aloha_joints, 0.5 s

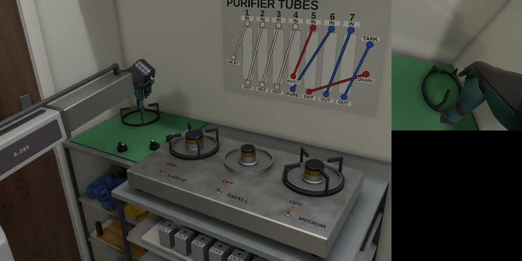R joints -2 94 283 37 -63 -55, 894 145 102, 11 14 -98, 65 74 18, 65, tips 15 -10 122, 16 103 119, 6 37 88, -9 32 79, -18 32 70. Torso joints 578. Base. Camera -216 -939 706, 73 53 -44, 56 -82 -7
[-0.033, 1.637, 0.283, 0.649, -1.102, -0.960, 0.70, 0.015, -0.010, 0.122, 0.016, 0.103, 0.119, 0.006, 0.037, 0.088, -0.009, 0.032, 0.079, -0.018, 0.032, 0.070, 0.578, 0.000, 0.000, 0.000]

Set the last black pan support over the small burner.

[-0.029, 1.603, 0.278, 0.662, -1.077, -0.987, 0.47, 0.015, 0.006, 0.122, 0.015, 0.088, 0.122, 0.006, 0.037, 0.087, -0.009, 0.032, 0.078, -0.018, 0.032, 0.070, 0.578, 0.000, 0.000, 0.000]
